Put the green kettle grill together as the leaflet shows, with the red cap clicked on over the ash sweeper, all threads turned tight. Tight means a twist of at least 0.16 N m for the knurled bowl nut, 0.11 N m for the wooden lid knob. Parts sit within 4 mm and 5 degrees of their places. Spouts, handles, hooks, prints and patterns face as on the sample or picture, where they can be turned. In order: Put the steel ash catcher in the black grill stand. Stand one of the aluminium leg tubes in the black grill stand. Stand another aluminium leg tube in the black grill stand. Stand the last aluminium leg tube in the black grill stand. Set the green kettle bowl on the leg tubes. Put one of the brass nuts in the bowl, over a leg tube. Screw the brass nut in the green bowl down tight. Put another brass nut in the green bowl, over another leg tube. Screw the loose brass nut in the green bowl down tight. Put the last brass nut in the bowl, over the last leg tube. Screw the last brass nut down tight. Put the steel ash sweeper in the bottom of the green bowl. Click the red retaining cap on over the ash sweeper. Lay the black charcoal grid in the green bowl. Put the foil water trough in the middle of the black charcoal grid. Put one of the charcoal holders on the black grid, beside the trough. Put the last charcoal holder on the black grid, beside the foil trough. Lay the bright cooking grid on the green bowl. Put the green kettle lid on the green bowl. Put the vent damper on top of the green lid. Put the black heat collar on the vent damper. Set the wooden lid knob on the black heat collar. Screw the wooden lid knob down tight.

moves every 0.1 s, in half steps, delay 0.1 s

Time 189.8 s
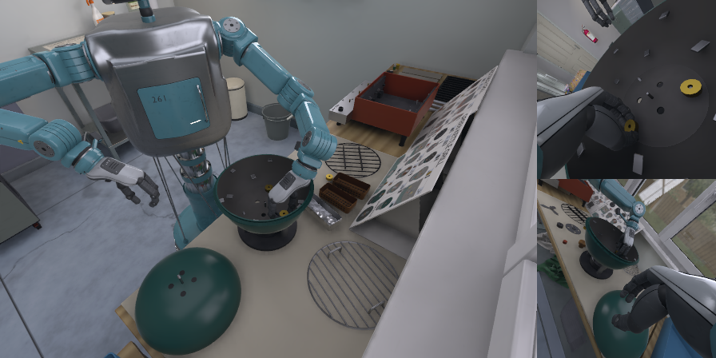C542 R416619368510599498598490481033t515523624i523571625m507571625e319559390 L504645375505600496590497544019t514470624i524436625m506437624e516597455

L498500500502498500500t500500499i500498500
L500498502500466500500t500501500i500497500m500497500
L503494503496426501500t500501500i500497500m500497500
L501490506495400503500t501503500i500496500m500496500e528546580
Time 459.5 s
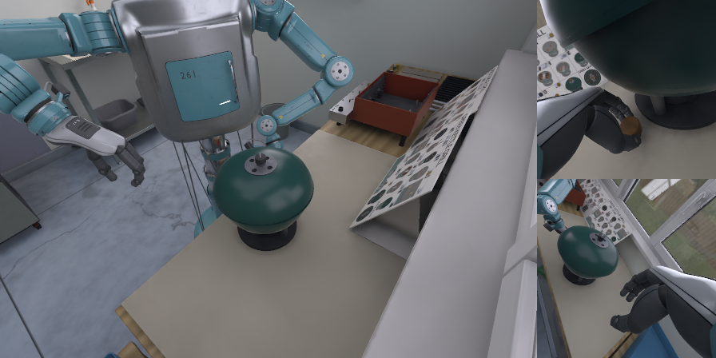C542 R424585352500600501599500483039t515520625i524573625m506574625e340531393 L502665417482596477422500562031t515476624i524430626m506429625e551588471

hold
hold
L500494500
L502484502
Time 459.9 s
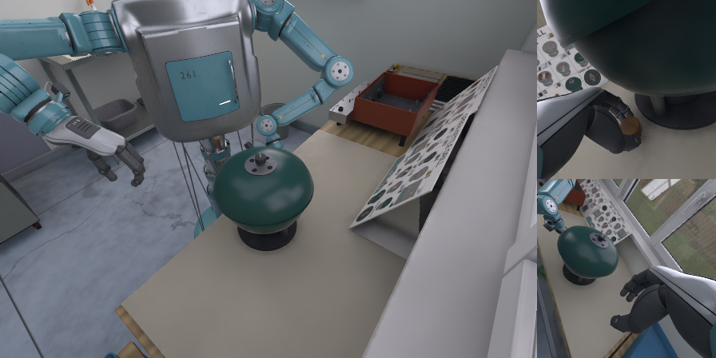C542 R424585352500600501599500483039t515520625i524573625m506574625e340531393 L502664417482596477422500562031t515476624i524431625m507429625e551588471

L516466507
L531450511
L548434514e546448533
L558424511e550434540
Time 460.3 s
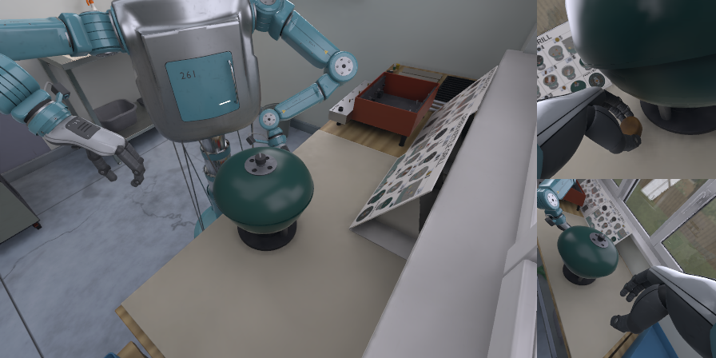C542 R424585352500600501599500483039t515520625i524573625m506574625e340531393 L507656419482596477422500562031t515476624i524431625m507429625e558581476

L562414504e548428547
L561406496e542426548
L555404488e534430541
L546402477e523436530
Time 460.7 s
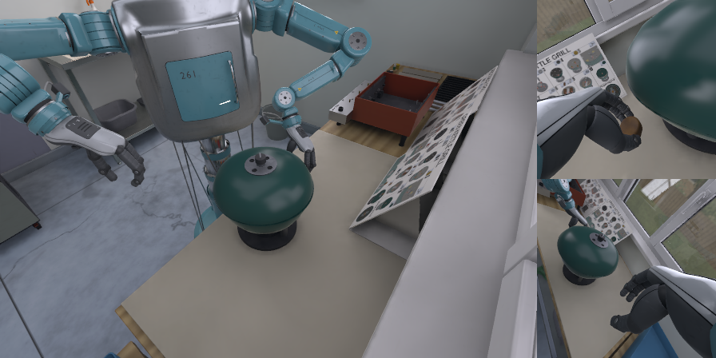C542 R424585352500600501599500483039t515520625i524573625m506574625e340531393 L518640420482596477422500562031t515476624i524431625m507429625e565570483

L534400468e516444515
L518398461e510450498
L497400458e502460473
L477404452e494462446
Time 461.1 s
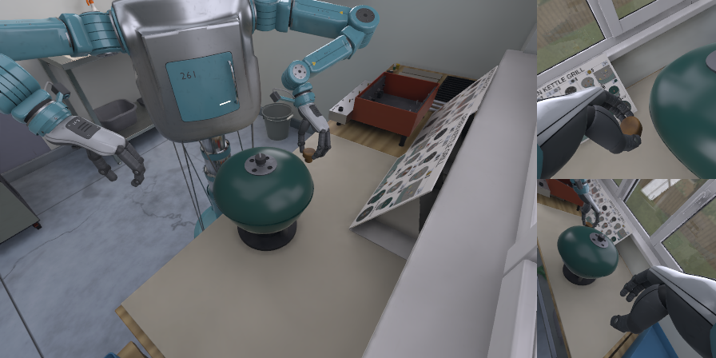C542 R424585352500600501599500483039t515520625i524573625m506574625e340531393 L525619414482596477422500562031t515476624i524431625m507429625e569557487

L458414450
L443422449
L431430450
L425438449
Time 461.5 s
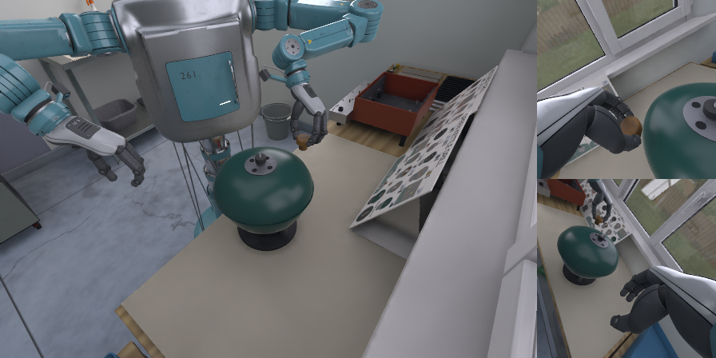C542 R424585352500600501599500483039t515520625i524573625m506574625e340531393 L517601404482596477422500562031t515476624i524431625m507429625e566551473

L425446449e450472407
L427452451e446470416
L433460456e447476428
L440472462e452484441
